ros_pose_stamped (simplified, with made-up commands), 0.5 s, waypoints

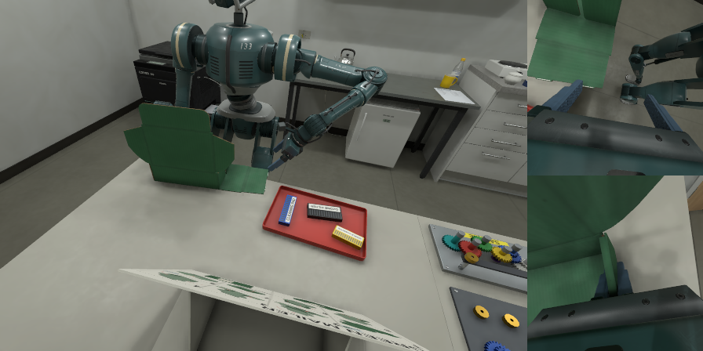R 475 -153 827, 53 7 -84, 12 -99 -1, 9. L 298 238 847, 1 -61 -79, -100 -7 5, 110. Base. Camera 1065 364 1387, -76 -16 -63, -25 97 6
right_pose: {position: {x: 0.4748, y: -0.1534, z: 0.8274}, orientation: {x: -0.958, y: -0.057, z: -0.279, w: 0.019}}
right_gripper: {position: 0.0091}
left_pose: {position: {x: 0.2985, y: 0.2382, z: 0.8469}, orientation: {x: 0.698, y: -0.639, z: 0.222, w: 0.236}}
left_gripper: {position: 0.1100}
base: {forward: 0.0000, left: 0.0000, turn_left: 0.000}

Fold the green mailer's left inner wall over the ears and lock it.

right_pose: {position: {x: 0.4750, y: -0.1531, z: 0.8192}, orientation: {x: -0.955, y: -0.055, z: -0.291, w: 0.022}}
right_gripper: {position: 0.0000}
left_pose: {position: {x: 0.2819, y: 0.2268, z: 0.7750}, orientation: {x: 0.672, y: -0.631, z: 0.255, w: 0.291}}
base: {forward: -0.0001, left: 0.0000, turn_left: 0.000}
